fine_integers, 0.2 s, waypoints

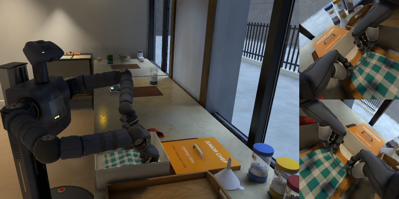R 612 -114 57, -21 8 -97, 67 74 -8, 1, tips 14 44 124, 22 56 127, 4 64 125, -13 53 122, -27 55 109. L 570 -23 58, -7 -21 -97, -100 -3 8, 1, tips 15 -39 124, 21 -53 126, 4 -58 124, -13 -50 121, -27 -51 109. Base. Camera 809 -985 707, -19 92 -35, 98 21 1
61173,-11387,5706,-10566,-27107,-7,148,1354,4355,12373,2187,5622,12673,433,6385,12474,-1268,5306,12178,-2733,5519,10921,57029,-2347,5806,21099,-20393,1464,131,1521,-3919,12419,2067,-5297,12640,433,-5803,12417,-1259,-4953,12148,-2739,-5071,10933,0,0,0

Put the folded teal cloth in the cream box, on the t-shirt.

61514,-11250,5386,-10590,-27085,67,0,1624,5663,11843,2060,4403,12261,437,6111,12371,-1267,5340,12109,-2727,5525,10920,57368,-2206,5488,21148,-20269,1419,0,1652,-5399,11868,1980,-4058,12206,433,-5751,12334,-1256,-4983,12187,-2734,-5067,10933,1,0,-6
